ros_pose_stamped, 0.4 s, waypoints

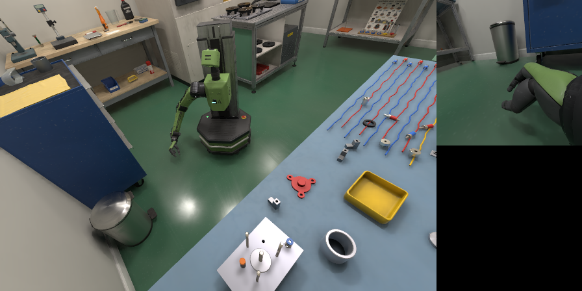R 307 -423 88, 52 55 -66, 83 -50 25, 15, tips 14 26 124, 15 68 126, 7 44 74, -10 40 66. Base. Camera 1324 345 1351, -66 -22 -72, -19 97 -13
pose: {position: {x: 0.3068, y: -0.4234, z: 0.0883}, orientation: {x: -0.766, y: -0.491, z: -0.403, w: 0.097}}
gripper: {position: 0.0153}
thumb: {thumb_x: 0.0144, thumb_y: 0.0258, thumb_z: 0.1245}
index: {index_x: 0.0152, index_y: 0.0684, index_z: 0.1259}
middle: {middle_x: 0.0066, middle_y: 0.0437, middle_z: 0.0736}
ring: {ring_x: -0.0102, ring_y: 0.0399, ring_z: 0.0657}
base: {forward: 0.0000, left: 0.0000, turn_left: 0.000}

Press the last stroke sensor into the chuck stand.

pose: {position: {x: 0.3005, y: -0.4072, z: 0.0787}, orientation: {x: -0.732, y: -0.589, z: -0.342, w: 0.013}}
gripper: {position: 0.0181}
thumb: {thumb_x: 0.0144, thumb_y: 0.0238, thumb_z: 0.1246}
index: {index_x: 0.0148, index_y: 0.0706, index_z: 0.1256}
middle: {middle_x: 0.0065, middle_y: 0.0438, middle_z: 0.0739}
ring: {ring_x: -0.0103, ring_y: 0.0399, ring_z: 0.0661}
base: {forward: 0.0000, left: 0.0000, turn_left: -0.001}
